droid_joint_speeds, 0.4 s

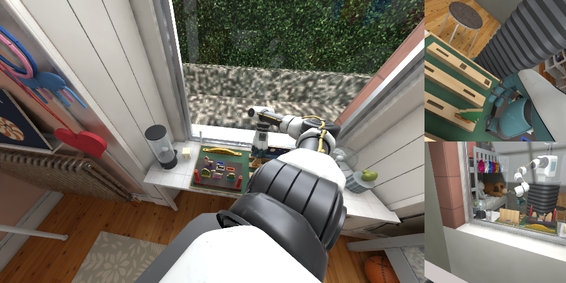R joints -15 71 70 99 -99 -144, 180 -607 886, 0 1 -100, -53 85 1, 21, tips 15 29 124, 23 65 126, 6 65 125, -10 40 66, -21 39 59. Torso joints 444. Base. Head -47 49. Camera 56 -86 1546, 44 -47 -77, -73 -68 -1

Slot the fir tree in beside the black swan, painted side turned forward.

[-0.03, 0.01, -0.01, -0.01, 0.00, -0.07, 0.78, 0.000, 0.000, 0.000, 0.000, 0.000, 0.000, 0.000, 0.000, 0.000, 0.000, 0.000, 0.000, 0.000, 0.000, 0.000, 0.000, 0.000, 0.000, 0.000, 0.00, 0.00]
